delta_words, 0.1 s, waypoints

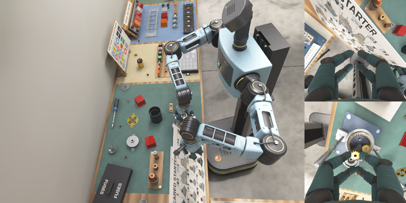R -4 1208 764, -4 100 8, -94 -1 -33, 15, tips 19 -15 131, 19 16 130, -19 6 127, -19 -6 127. L 15 1044 465, 0 100 1, -62 -1 78, 9, tips 19 12 131, 19 -13 131, -19 -13 131, -19 13 131. Base. Camera 2124, -13 80 59, 99 16 0

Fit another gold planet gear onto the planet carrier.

R down 7 tipaway 0 close 14t500513495i500478490m500489494r500511494 L right 1 tipaway 0 open 1t500500500i500500500m500500501r500500500 B500501500
